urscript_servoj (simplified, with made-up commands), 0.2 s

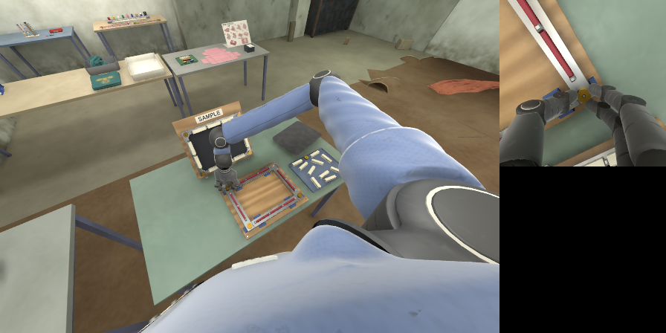R joints 79 32 -110 111 -67 -19 104, 612 -105 51, 2 2 -100, 45 89 3, 15, tips 0 -21 176, 15 19 179, -15 15 178. Torso joints 914. Base. Camera 126 -35 872, 56 -24 -80, -39 -92 0
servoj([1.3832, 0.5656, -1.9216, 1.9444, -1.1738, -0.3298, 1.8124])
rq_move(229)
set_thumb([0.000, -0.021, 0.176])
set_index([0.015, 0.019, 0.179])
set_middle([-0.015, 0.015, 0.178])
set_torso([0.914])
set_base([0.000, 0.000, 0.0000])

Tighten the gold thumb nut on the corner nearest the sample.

servoj([1.3800, 0.5681, -1.9219, 1.9450, -1.1675, -0.3343, 1.8090])
rq_move(254)
set_thumb([0.000, 0.019, 0.156])
set_index([0.015, -0.013, 0.164])
set_middle([-0.015, -0.013, 0.164])
set_base([0.000, 0.000, -0.0005])
